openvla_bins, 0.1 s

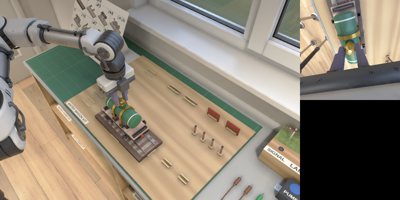R -99 -1 838, 5 65 75, 74 -53 41, 25. Base. Camera 817, -5 -66 -75

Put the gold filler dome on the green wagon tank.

128 129 129 128 128 128 49 128 128 128
